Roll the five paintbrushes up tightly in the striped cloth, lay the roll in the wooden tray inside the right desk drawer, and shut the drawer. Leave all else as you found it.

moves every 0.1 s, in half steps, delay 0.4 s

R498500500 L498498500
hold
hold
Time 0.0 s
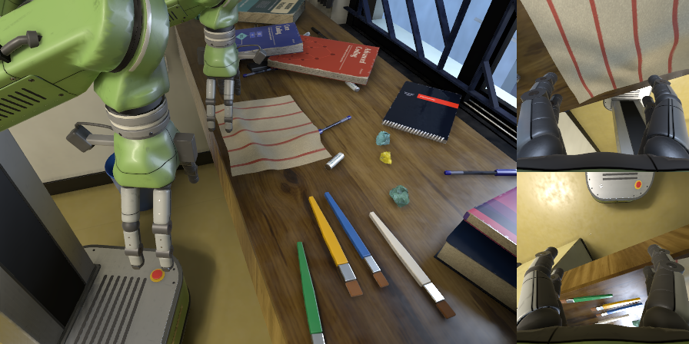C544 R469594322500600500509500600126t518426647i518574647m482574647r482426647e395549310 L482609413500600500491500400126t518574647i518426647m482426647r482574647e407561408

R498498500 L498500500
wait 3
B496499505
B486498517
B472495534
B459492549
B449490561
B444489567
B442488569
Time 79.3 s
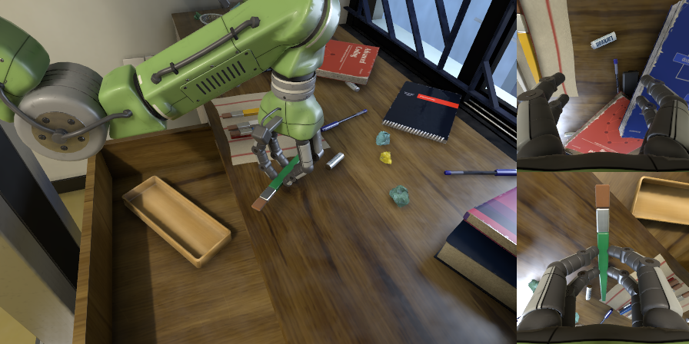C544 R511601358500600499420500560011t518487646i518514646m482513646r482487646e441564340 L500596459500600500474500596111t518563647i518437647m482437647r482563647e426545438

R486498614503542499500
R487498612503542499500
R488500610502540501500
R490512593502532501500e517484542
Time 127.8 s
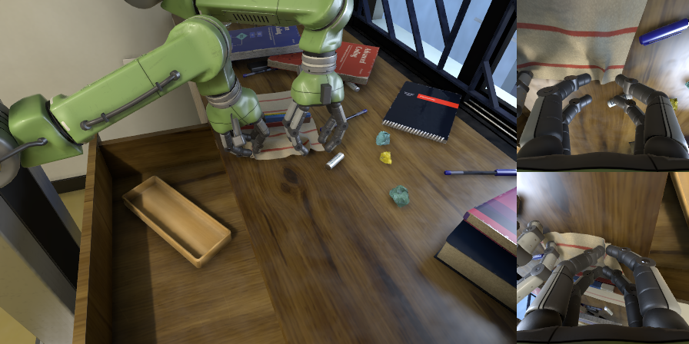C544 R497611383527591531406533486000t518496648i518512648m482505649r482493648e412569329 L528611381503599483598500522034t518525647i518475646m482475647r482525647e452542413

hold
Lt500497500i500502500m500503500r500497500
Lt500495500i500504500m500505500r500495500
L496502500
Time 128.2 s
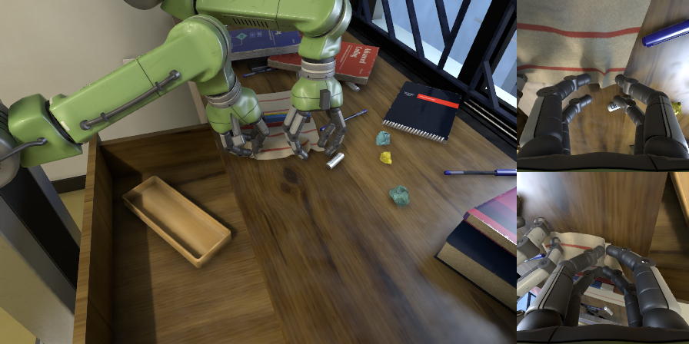C544 R497611383527591531406533486000t518496648i518512648m482505649r482493648e412568329 L528613381504599483598500522034t518525647i518475646m482475647r482525647e452542413

Lt500495500i500504500m500505500r500495500
Lt500495500i500504500m500505500r500495500
Lt500495500i500504500m500505500r500495500
Lt500495500i500504500m500505500r500495500
Lt500495500i500504500m500505500r500495500
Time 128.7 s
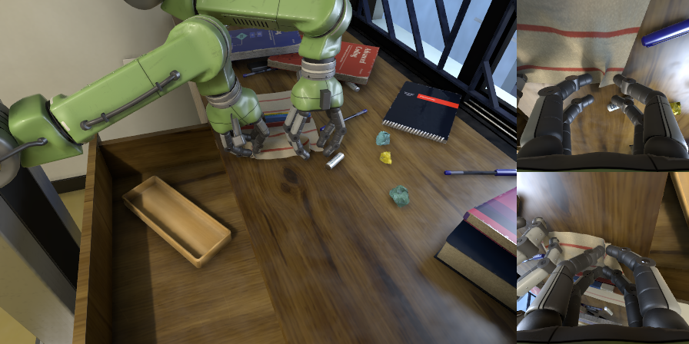C544 R497611383527591531406533486000t518496648i518512648m482505649r482493648e412569329 L528613381504599483598500522027t518521647i518478646m482479646r482521647e452542413

Lt500495500i500504500m500505500r500495500
Lt500495500i500504500m500505500r500495500
Lt500495500i500504500m500505500r500495500
Lt500494500i500505500m500505500r500495500
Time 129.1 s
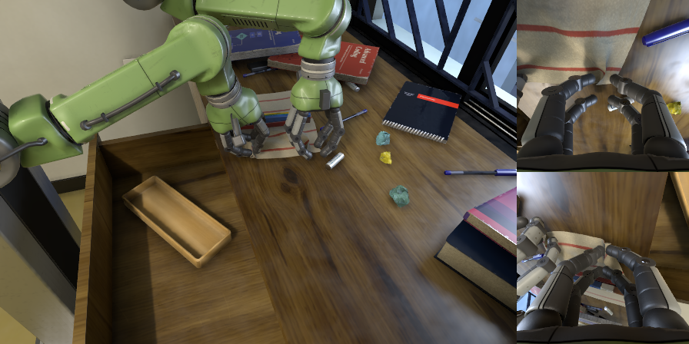C544 R497611383527591531406533486000t518496648i518512648m482505649r482493648e412569329 L528613381504599483598500522018t518516647i518482646m482485647r482515647e452542413

Lt500494500i500505500m500505500r500495500
Lt500494500i500505500m500505500r500495500
Lt500494500i500506500m500506500r500494500
Lt500495499m500507499r500493499
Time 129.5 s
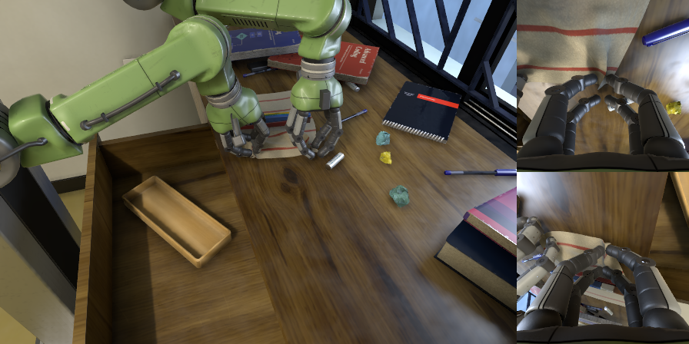C544 R497611383527591531406533486000t518496648i518512648m482505649r482493648e412569329 L528613381504599483598500521009t518510647i518485647m482491647r482509647e452542413

Lt500497499i500504499m500505498r500495498
Lt500493497i500511496m500511495r500489495
Lt500489495i500516494m500516492r500484492
Lt500488494i500518493m500518491r500482491
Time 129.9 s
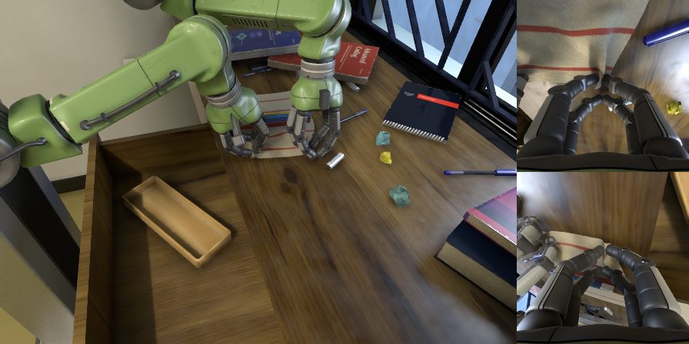C544 R497611383527591531406533486000t518496648i518512648m482505649r482493648e412569329 L528613381504599483598500522002t518504647i518487647m482493648r482507648e452542413

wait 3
L495504502
hold
hold
L495504502
hold
L493506501
